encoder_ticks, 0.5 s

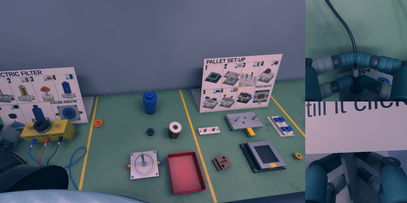R joints -51 11 65 123 150 46 18, 104 -745 310, 7 -100 -2, -85 -5 -52, 0, tips 19 -9 130, 19 4 131, -19 7 131, -19 -5 131. L joints -31 47 50 65 36 -80 -118, 120 752 39, -20 24 -95, -33 90 29, 0, tips 19 4 110, 19 -7 110, -19 -11 107, -19 11 107. Torso joints 851. Base. Camera 123 22 664, 59 17 -79, 28 -96 0
1469,2170,2791,3452,3755,2576,2250,0,19,-9,130,19,4,131,-19,7,131,-19,-5,131,1691,2581,2612,2790,2453,1137,706,0,19,4,110,19,-7,110,-19,-11,107,-19,11,107,851,0,0,2048

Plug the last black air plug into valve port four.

1472,2168,2791,3453,3750,2574,2254,0,19,13,117,19,-23,113,-19,-26,107,-19,24,111,1684,2576,2618,2793,2454,1140,701,23,19,20,110,19,-20,109,-19,-21,109,-19,21,109,851,0,0,2048
